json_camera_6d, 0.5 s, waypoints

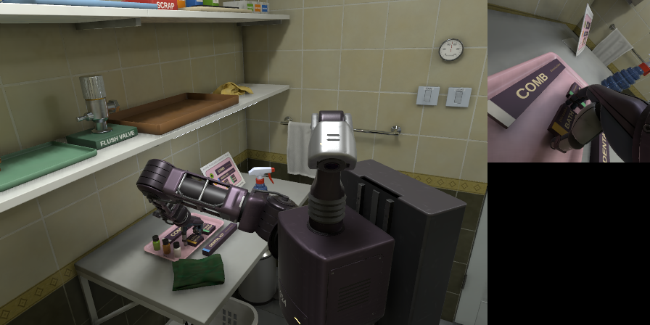R -190 276 1219, 5 93 37, 49 -34 80, 59, tips 12 3 104, 20 75 106, 6 75 105, -8 34 51, -18 33 46. Base. Camera 1564, -4 -93 -37
{"arm": {"position": [-0.190, 0.276, 1.219], "rotation": [-0.872, -0.144, 0.468, 0.487, -0.345, 0.802], "gripper": 0.059, "thumb": [0.012, 0.003, 0.104], "index": [0.020, 0.075, 0.106], "middle": [0.006, 0.075, 0.105], "ring": [-0.008, 0.034, 0.051], "little": [-0.018, 0.033, 0.046]}, "base": [0.000, 0.000, 0.000]}

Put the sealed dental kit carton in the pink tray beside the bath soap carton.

{"arm": {"position": [-0.176, 0.250, 1.208], "rotation": [-0.956, -0.068, 0.286, 0.291, -0.366, 0.884], "gripper": 0.060, "thumb": [0.013, 0.003, 0.104], "index": [0.020, 0.076, 0.106], "middle": [0.006, 0.075, 0.105], "ring": [-0.009, 0.034, 0.055], "little": [-0.017, 0.033, 0.050]}, "base": [0.000, 0.000, 0.000]}
